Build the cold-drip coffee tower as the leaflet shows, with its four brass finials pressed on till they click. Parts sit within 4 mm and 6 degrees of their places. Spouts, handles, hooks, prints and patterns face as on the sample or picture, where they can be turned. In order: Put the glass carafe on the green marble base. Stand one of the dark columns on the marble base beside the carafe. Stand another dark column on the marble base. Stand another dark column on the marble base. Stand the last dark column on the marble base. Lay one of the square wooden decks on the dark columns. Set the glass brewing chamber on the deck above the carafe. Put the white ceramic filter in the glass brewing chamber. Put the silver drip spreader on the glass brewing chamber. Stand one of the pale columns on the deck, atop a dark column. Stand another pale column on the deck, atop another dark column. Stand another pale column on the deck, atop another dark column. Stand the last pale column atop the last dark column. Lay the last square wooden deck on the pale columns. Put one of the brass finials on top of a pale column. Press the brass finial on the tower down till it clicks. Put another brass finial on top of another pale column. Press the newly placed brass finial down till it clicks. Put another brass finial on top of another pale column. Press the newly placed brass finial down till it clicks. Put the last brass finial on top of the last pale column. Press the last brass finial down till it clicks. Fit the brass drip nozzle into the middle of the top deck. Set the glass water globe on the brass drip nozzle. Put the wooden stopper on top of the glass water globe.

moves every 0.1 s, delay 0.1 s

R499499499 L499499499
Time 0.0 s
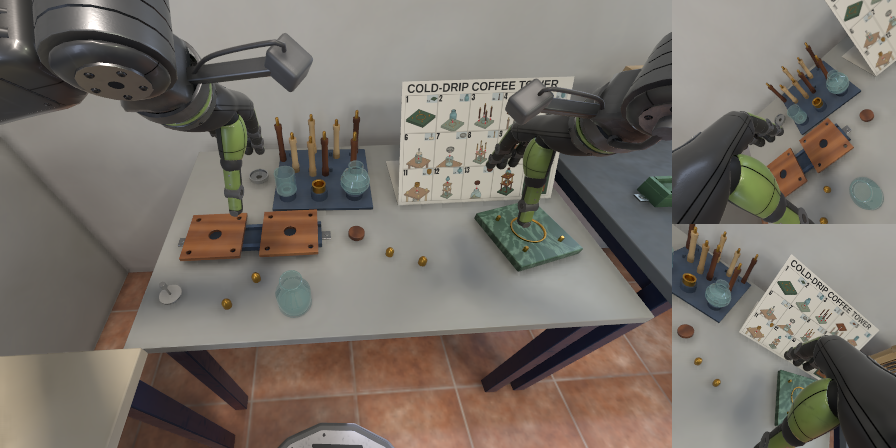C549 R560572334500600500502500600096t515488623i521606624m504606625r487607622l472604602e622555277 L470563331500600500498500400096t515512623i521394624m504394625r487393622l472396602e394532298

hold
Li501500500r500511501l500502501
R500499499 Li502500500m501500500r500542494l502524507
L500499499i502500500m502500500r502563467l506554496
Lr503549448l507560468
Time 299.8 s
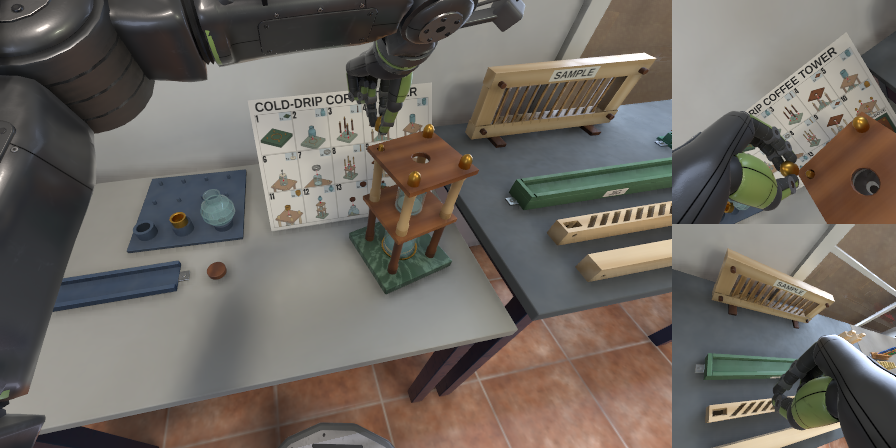C549 R620551355500600500536500593000t514541623i518552626m507544568r490541561l478540555e623548273 L518566364499600503524503403010t515465624i524441625m506441625r490458556l478458551e450521312

L499500499
Ri500497499
hold
hold
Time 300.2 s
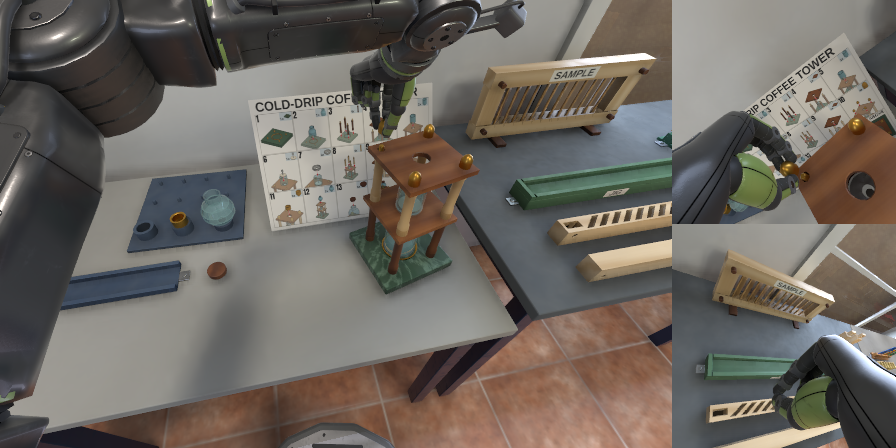C549 R620551355500600500536500593000t514541623i517552626m507544568r490541561l478540555e623548273 L519566364499600504524504403010t515465624i524441625m506441625r490458556l478459551e451521312

hold
Ri501497499 L497499498
hold
hold
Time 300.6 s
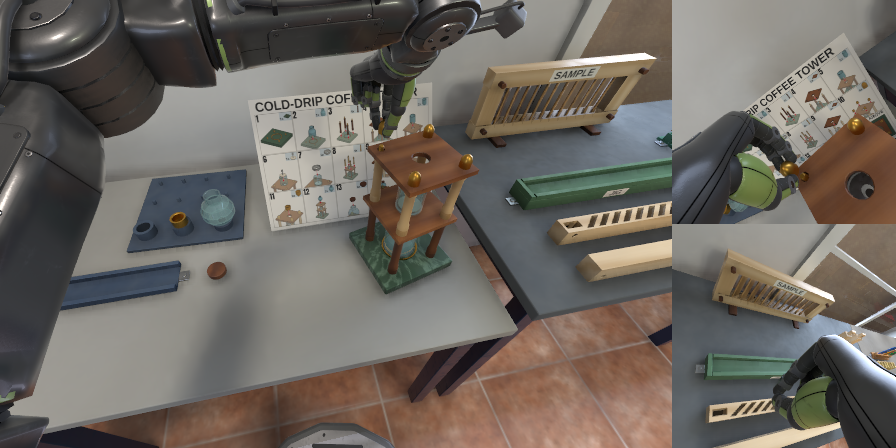C549 R620551355500600500536500593000t514541623i518552626m507544568r490541561l478540555e623548273 L518567364499600504524504403010t515465624i524441625m506441625r490458556l478459551e450521312

hold
L500504499500500501500
L500509499499500502500
L499512499
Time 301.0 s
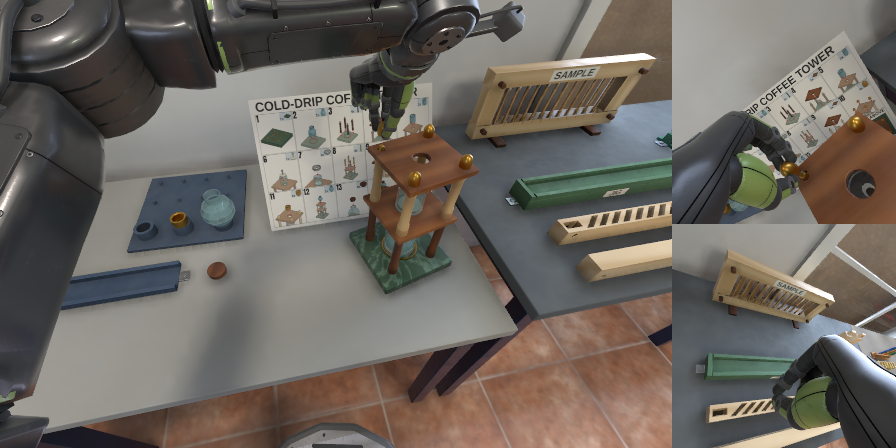C549 R620551355500600500536500593000t514541623i518552626m507544568r490541561l478540555e623548273 L519569364498600503524503403010t515465624i524441625m506441625r490458556l478459551e451522312

L499511499500500501500
L499509499
L499508499
L499508499
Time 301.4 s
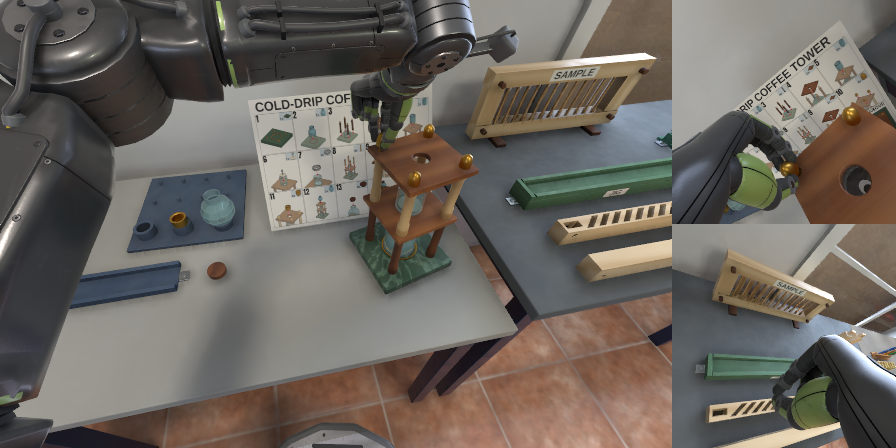C549 R620551355500600500536500593000t514541623i518552626m507544568r490541561l478540555e623548273 L519573364497600503524503403010t515465624i524441625m506441625r490458556l478459551e451525313

L499507499
hold
L498502498
hold
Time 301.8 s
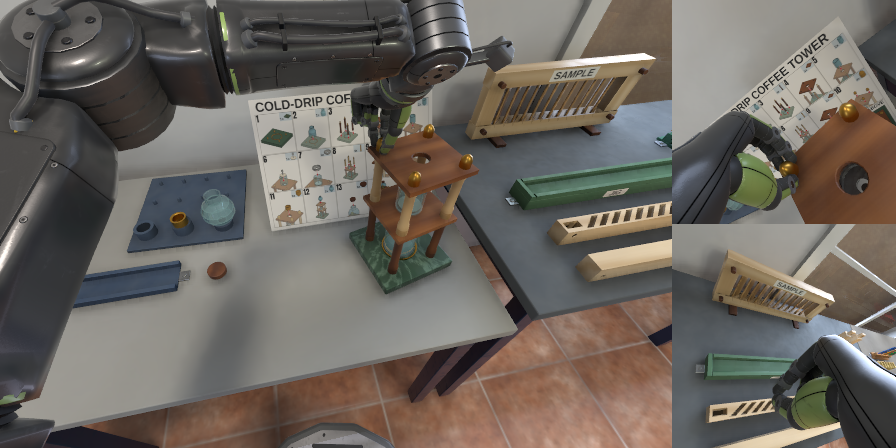C549 R620551355500600500536500593000t514541623i518552626m507544568r490541561l478540555e623548274 L519575364497600503524504403009t515465624i524441625m506441625r490458556l478459551e451526314

L499502499
Lt500487495i499507498m500506497
L499500499t500495498i500502499m500502499
L499498499t500501500i500499500m500499500
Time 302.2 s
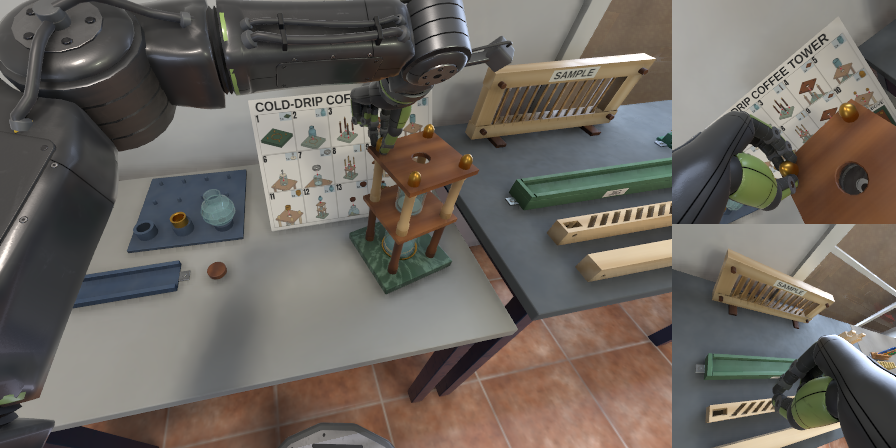C549 R620551355500600500536500593000t514541623i518552626m507544568r490541561l478540555e623548274 L519575364497600503524503403010t514465624i524440625m506441625r490458556l478458551e451526314

Lt500503500i500497500m500497500
Lt500505500i500495500m500495500
Lt501508500i500491500m500491500r500500503l500501501
Li500494500m500493500r500501504l501502505
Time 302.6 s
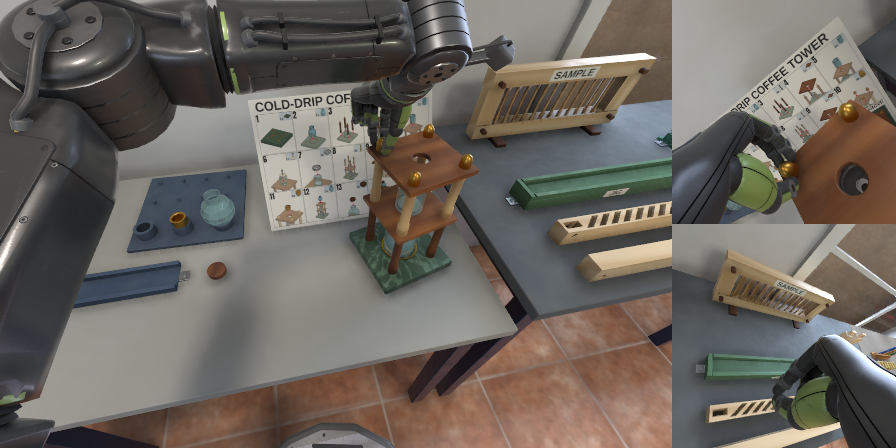C549 R620551355500600500536500593000t514541623i518552626m507544568r490541561l478540555e623548273 L519575364497600503524503403022t514471624i524434625m506435625r490458557l478459551e451526314

Lm500497500r500500505l500501504
Lr500500504l500501503
L498498499r500500503l500500502
L498493499
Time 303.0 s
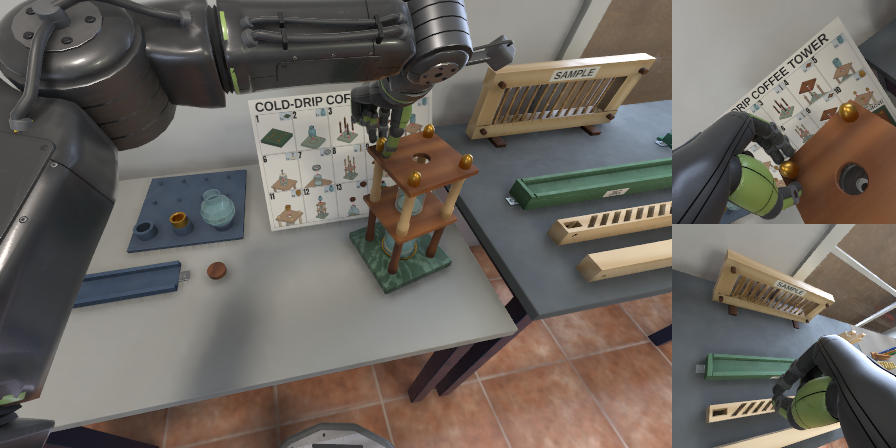C549 R620551355500600500536500593000t514541623i518552626m507544568r490541561l478540555e623548273 L518575364497600503524503403029t515475624i524431625m506432625r490458562l478461556e451525314

L499487498502500499500r500500502l501500502
L499484498503500499500
L499486498503501499500l500500502
L499491499r500501501
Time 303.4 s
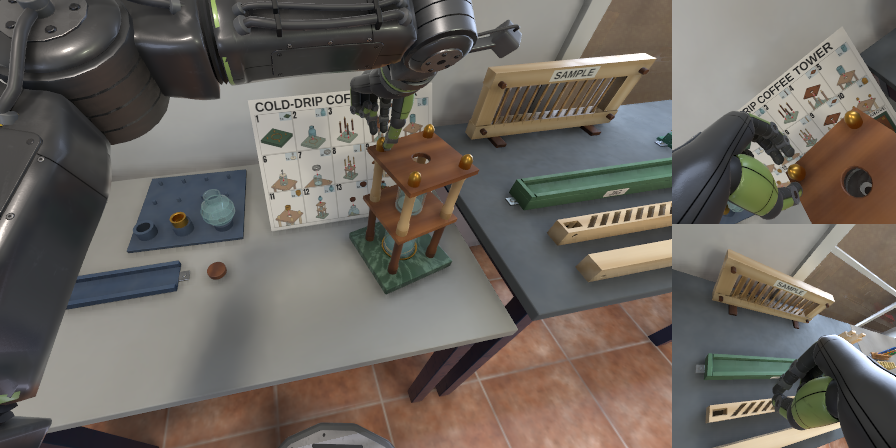C549 R620551355500600500536500593000t514541623i518552626m507544568r490541561l478540555e623548273 L519569364498600506523506403029t515475624i524431625m506432625r490458564l479461558e450523313

L499496499501500500500l500500501e501495498
Lr500501501
Lr500501501
Lt500497500i500504500m500505500
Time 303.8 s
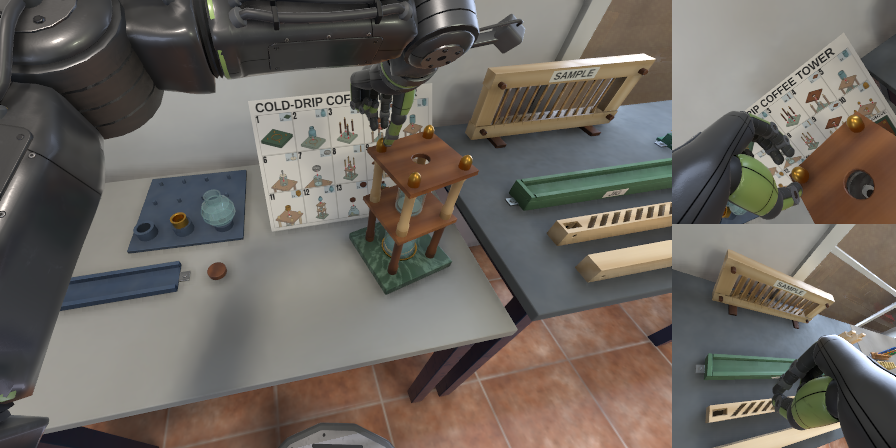C549 R620551355500600500536500593000t514541623i518552626m507544568r490541561l478540555e623549273 L519569364498600507523507403029t515475624i524431625m506432625r490460566l478461559e450522312

L499500500
L499500502t500497500m500505500
Lt500497500i500504500m500505500
Lm500505500
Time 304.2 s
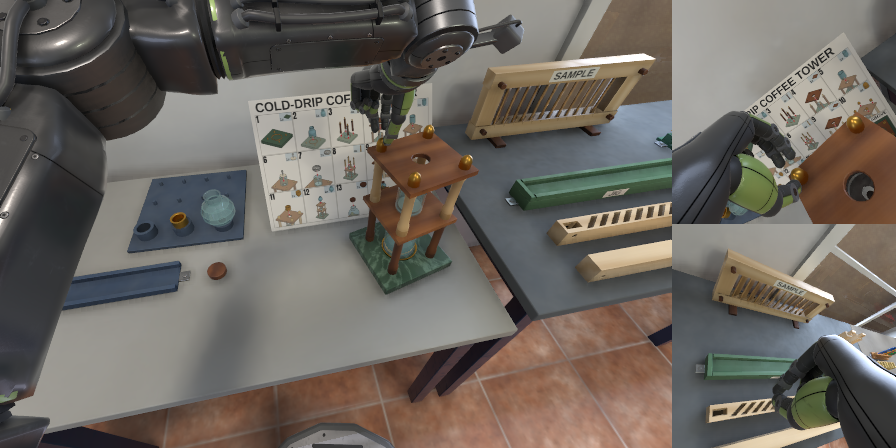C549 R620551355500600500536500593000t514541623i518552626m507544568r490541561l478540555e623549273 L519569364498600507523507403020t515472624i524436625m506438625r490460566l478461559e451522312

L499499499t500497500i500504500m500505500
L499500499t500497500i499504500m500505500
L499501499t500497500i499504500m500505500
L499503499t500497500i500504500m500505500
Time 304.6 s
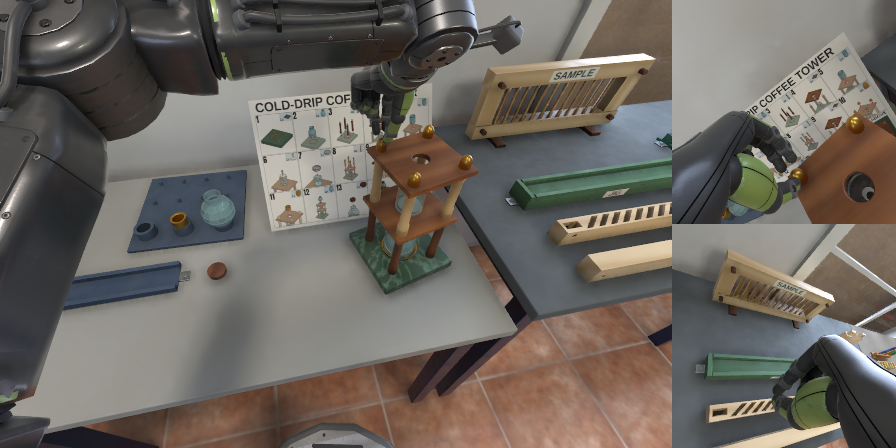C549 R620551355500600500536500593000t514541623i518552626m507544568r490541561l478540555e623549273 L519570364498600507523507403011t515468624i523441625m506445625r490460566l478461559e451523313

L499508499t500497500i500504500m500505500
L499513499t500497500i500504500
L498516499t500501500i500504500m500500499
L499518498t500498500i500501500m500502499
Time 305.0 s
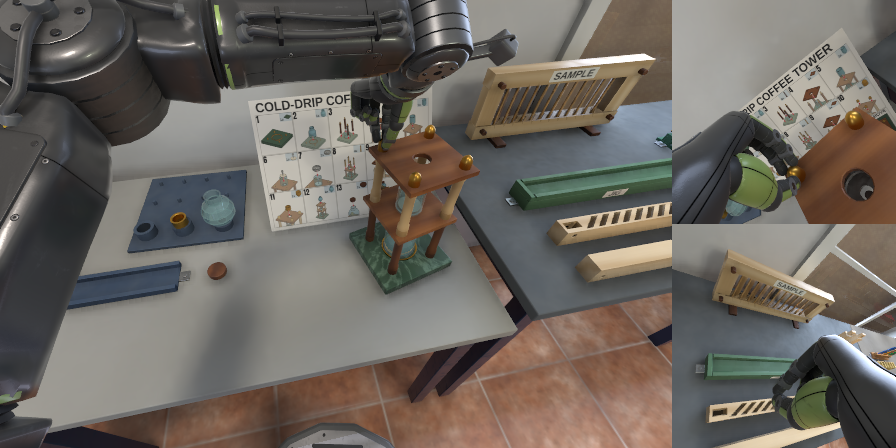C549 R620551355500600500536500593000t514541623i518552626m507544568r490541561l478540555e623549274 L519574365498600507523508403010t515469625i524443626m506447626r490460566l478461559e451525314

L499513499t502481494i498509496m499508496r500500499l501500499
L500508499t504466486i496517492m498517491r500500497l501500497
L500501500t506457478i495523489m498522487
L500493499t506459478m498522486r500500497l501500497
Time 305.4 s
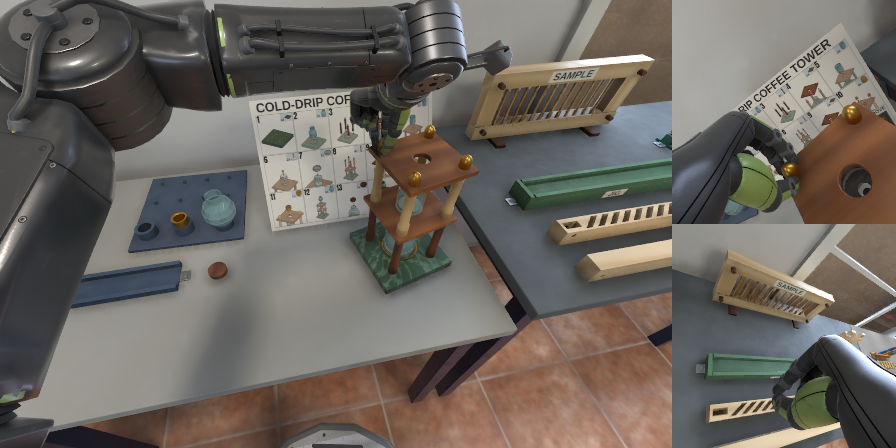C549 R620551356500600500536500593000t514541623i518552626m507544568r490541561l478540555e623549274 L519575365498600506523507403008t515467624i524442626m507447626r490460563l479461557e451526314

L500485499r500500497
L499479498t506463480i497528486m499510494l500500498
L498485497t505468483m499508494r500500497l500500498
L498493498
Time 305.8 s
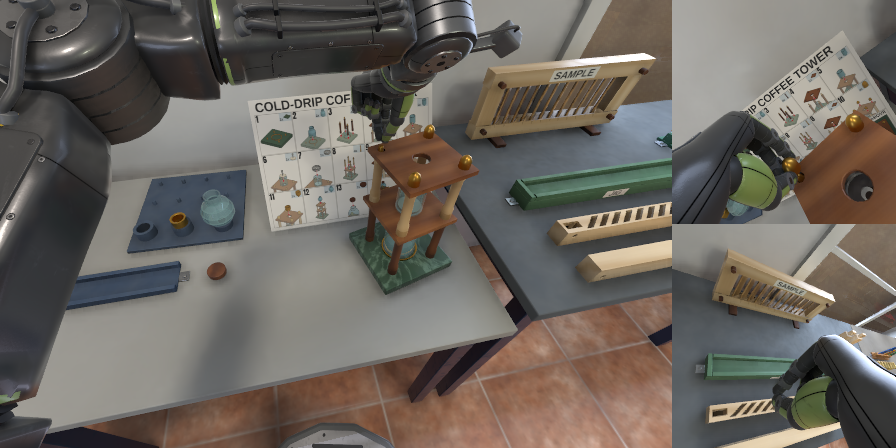C549 R620551355500600500536500593000t514541623i518552626m507544568r490541561l478540555e623549273 L519569364498600507523507403000t515462623i524438627m505459620r490460560l479460554e451523313

Lr500499497l500499498
Lt504465482i493531486m499509494l500499498
hold
L498500499501500499500m499510494r500499499l500499499
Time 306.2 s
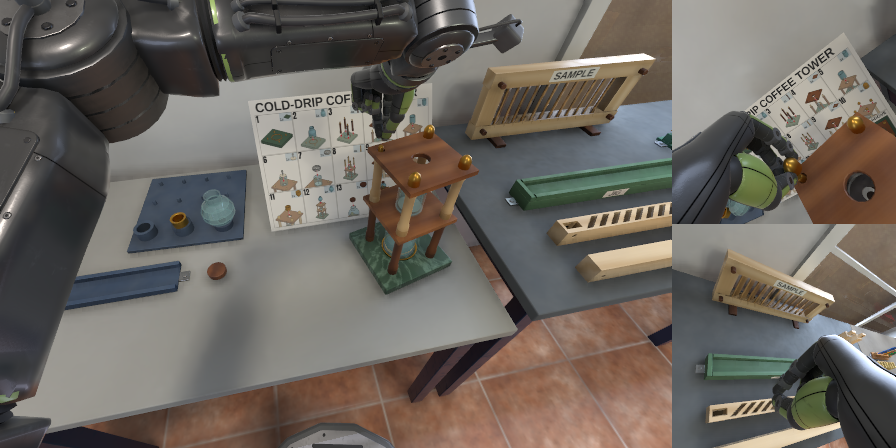C549 R620551355500600500536500593000t514541623i518552626m507544568r490541561l478540555e623549273 L519569364498600507523507403000t515462623i527439627m505459620r490459557l479459552e451523313

L497501498501500497500
Ri500498499 L496503497502500496500
L496504497503500495500t505464481i490531485m499510493r499499499e490500500
L495504497503500495500
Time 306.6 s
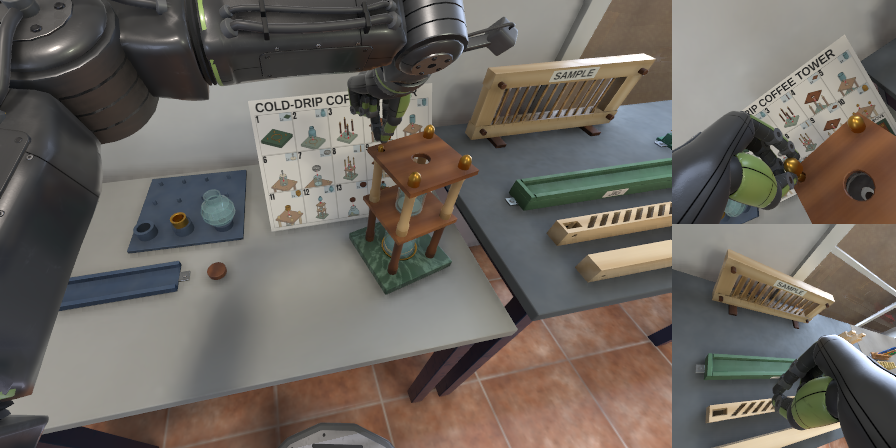C549 R620551355500600500536500593000t514541623i518552625m507544568r490541561l478540555e623549273 L518571364503599510524509403000t515462623i527440627m505460620r490458557l478459551e447523313

Ri500497499 L495503497502500494500
L496503497501500495500
L497502497501500497500
hold
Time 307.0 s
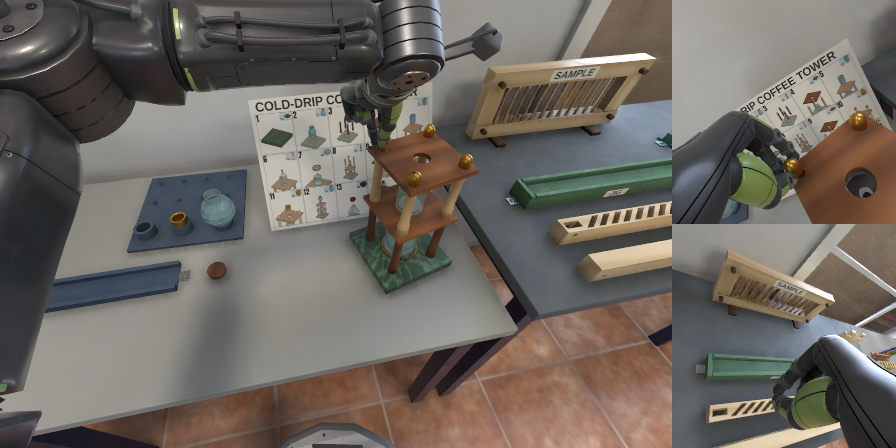C549 R620551355500600500536500593000t514541623i518552625m507544568r490541561l478540555e623548273 L517572363510599512524509403000t515462623i527440627m505460620r490458556l478459551e442524313

hold
hold
L499502499
L498504499t506464481i490532484r500499499
L498506499
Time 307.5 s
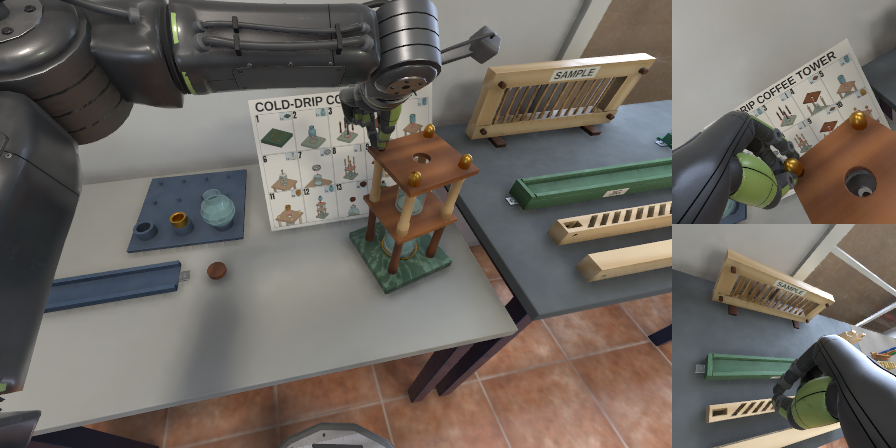C549 R620551355500600500536500593000t514541623i518552625m507544568r490541561l478540555e623548273 L517573363510599512524509403000t515462623i527440627m505460620r490458556l478459551e442525314

L498506499
L499504499
hold
L499500499
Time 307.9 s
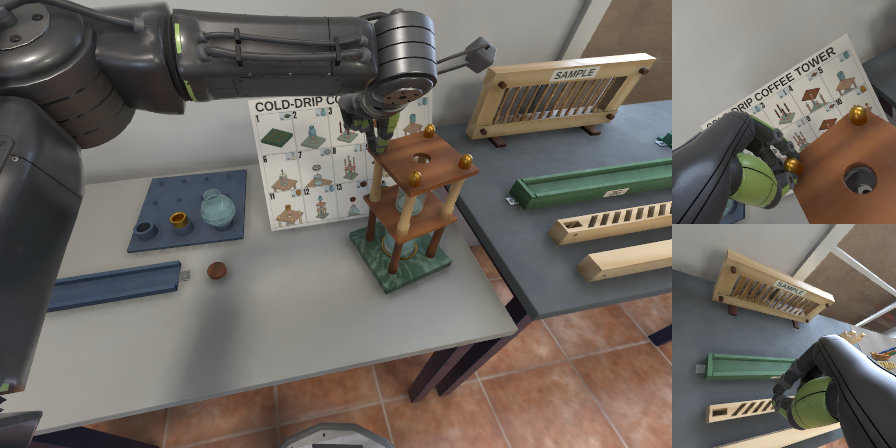C549 R620551355500600500536500593000t514541623i518552625m507544568r490541561l478540555e623548273 L517575363510599512524509403000t515462623i527440627m505460620r490457556l478459551e442526314

hold
Lt505472488i492523491m499508495
Lt502490497i497509498m500503499
Lt500501500i503500500m500499500
Lt499502499i508500499m500496500
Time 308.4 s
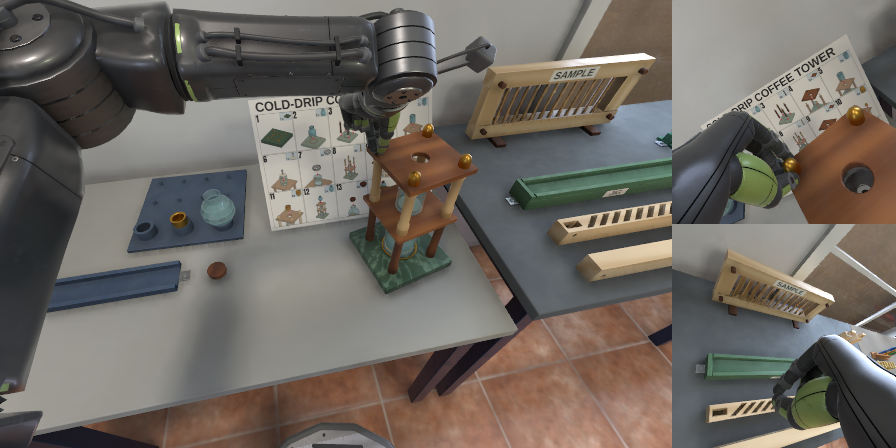C549 R620551355500600500536500593000t514541623i518552625m507544568r490541561l478540555e623548274 L517575363510599512524510403000t516464624i525437628m505461621r490457556l478459551e442526314

Lt498504499i502497499m500494500
Lt498517500i500486498m500479503r500500503l500501502
Lt498519501i497489498m501475505r500501504l501502505
Lt499519501i497496499m501479504r500502507l500501504
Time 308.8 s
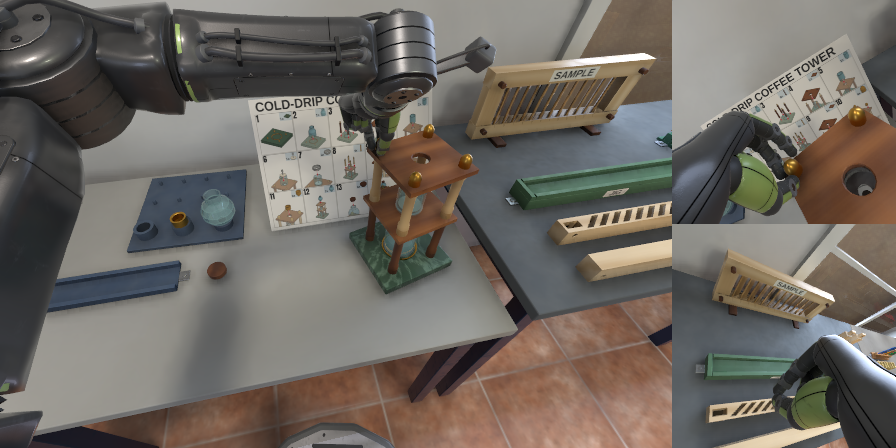C549 R620551355500600500536500593000t514541623i518552625m507544568r490541561l478540555e623548274 L517575364510599512524510403024t515473623i526426626m505441623r490458558l478460553e442526314

Lt499516501i498503500m501489502r500501504
Lt500514501r500499503l500500502
Lr500500502
Lm500499500r500500502
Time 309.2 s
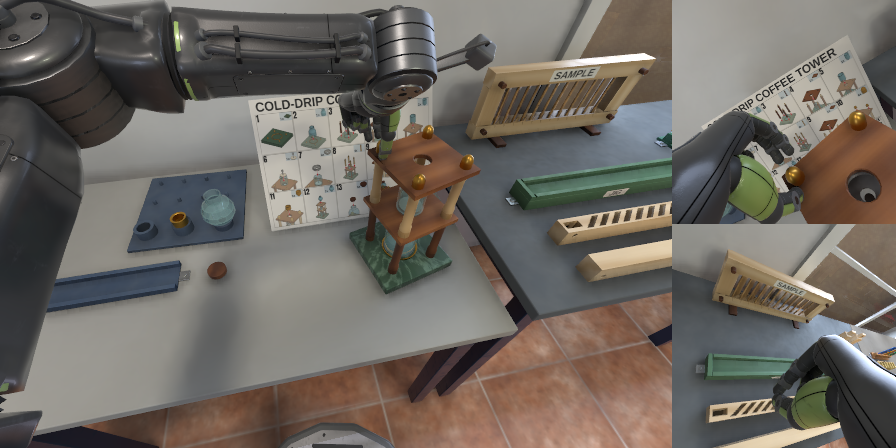C549 R620551355500600500536500593000t514541623i518552625m507544568r490541561l478540555e623548274 L517574364510599512524509403037t515482623i524429626m506430625r490459564l478460557e442526314

Lt500508501l500500502
L500502498t500507502r500500501
Lr500501501
Lt500506502l501500501
Lt500506501r500501501
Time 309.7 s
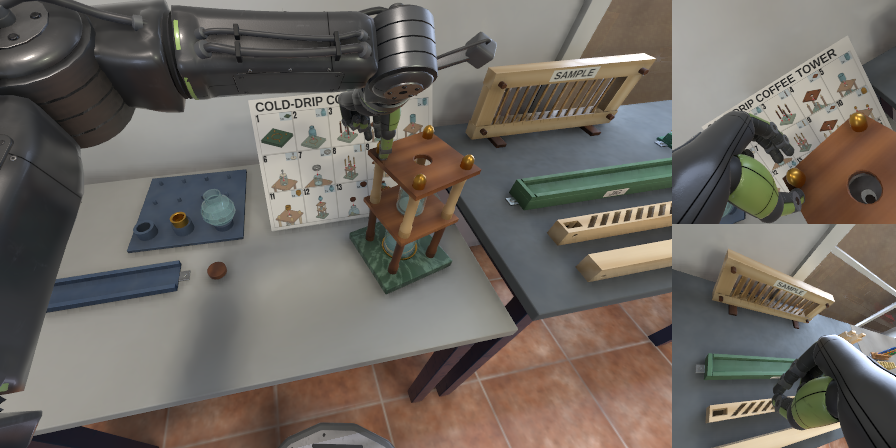C549 R620551355500600500536500593000t514541623i518552625m507544568r490541561l478540555e623548274 L517574364510599512524509403037t515481625i524429626m506430625r490460566l479461560e442525314

Lt500505501l501501501
L499502498
hold
Lt501505500
Lt501504500
hold
Lt500503500
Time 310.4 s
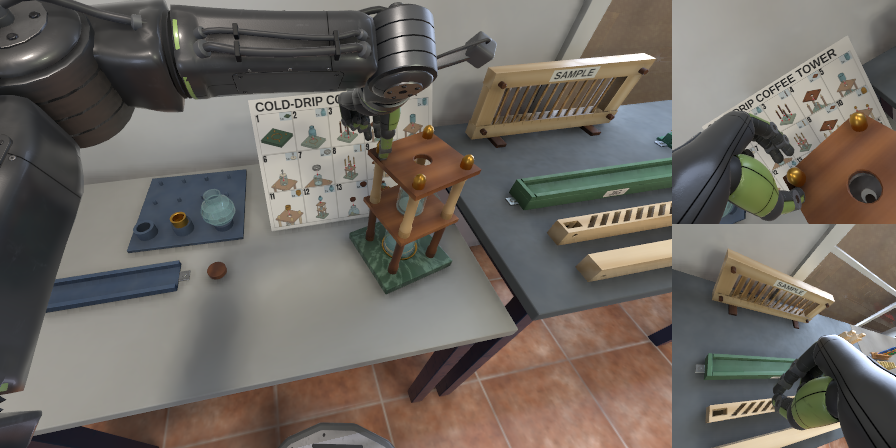C549 R620551355500600500536500593000t514541623i518552625m507544568r490541561l478540555e623548273 L517574364510599512524509403037t515481625i524429626m506430625r490460566l479461560e442525314

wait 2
L500501499
L500501501
L499501502t500503500
L499501503
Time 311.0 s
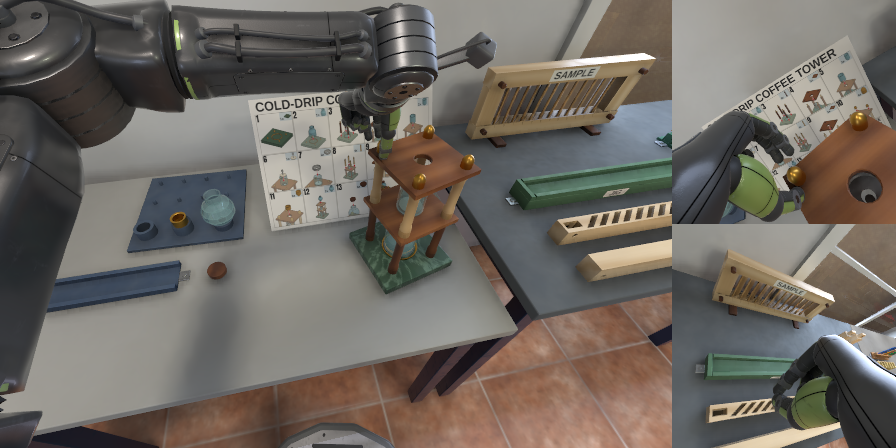C549 R620551355500600500536500593000t514541623i518552625m507544568r490541561l478540555e623548274 L517574364510599512524509403037t515481624i524429626m506430625r490460566l479461560e442526314

L499501503t500502500
L499501503t500501501
Lt500500501
hold
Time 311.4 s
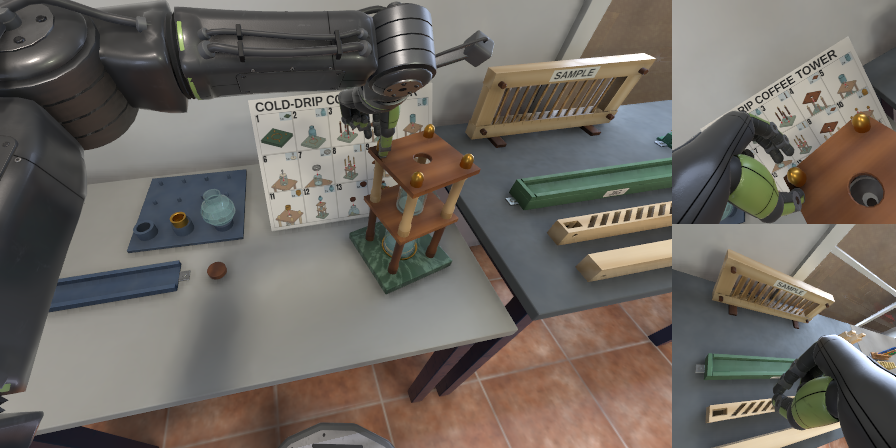C549 R620551355500600500536500593000t514541623i518552625m507544568r490541561l478540555e623548274 L517574366510599512524509403037t515482625i524429626m506430625r490460566l479461560e442526314

Lt500499500
hold
L500500499t501499500
L500494498
Ri500496499 L500489498501501500500
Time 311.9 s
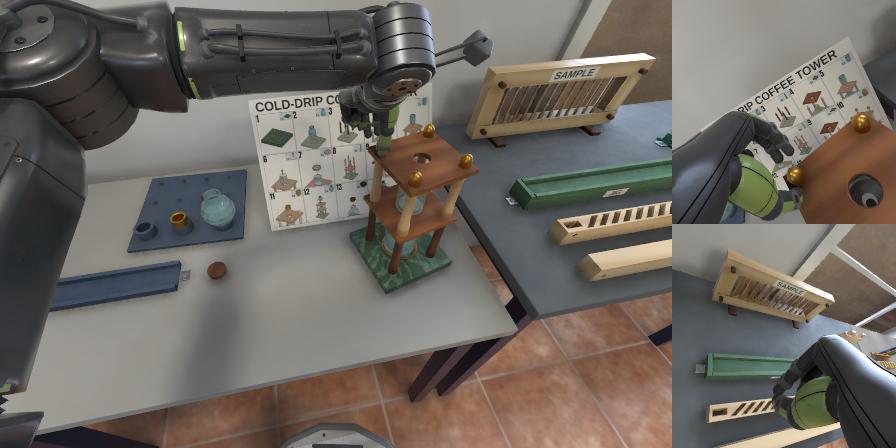C549 R620551355500600500536500593000t514541623i518552625m507544568r490541561l478540555e623548274 L517574366510599512524509403036t514480625i524429626m506430625r490460566l479461560e443526314

L500488498501507501500t500498500
L499491498500513501500t500497499
L498494498500516502500e488498499
Ri501497499 L498496498500517502500t500498500e488499499
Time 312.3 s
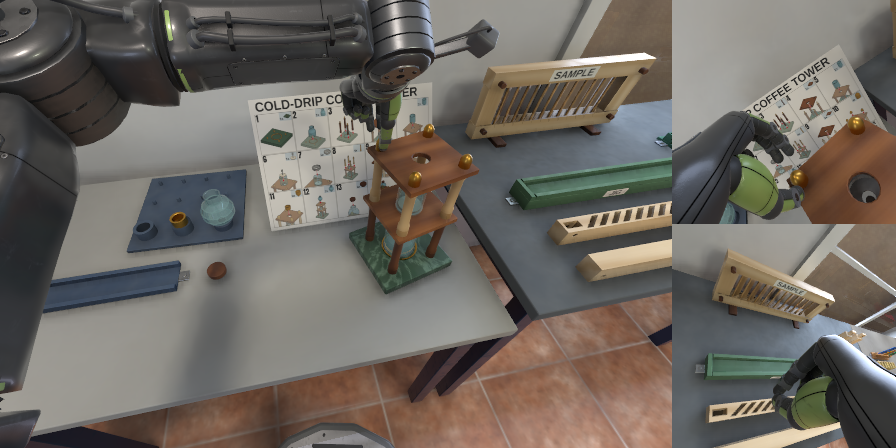C549 R620551355500600500536500593000t514541623i517552626m507544568r490541561l478540555e623548273 L517570365510599511512510401033t515478624i524429626m506430625r490460566l479461560e439525314

L500497499501517502500
L500497499501517502500
L500497498500517502500
L500496498500517502500
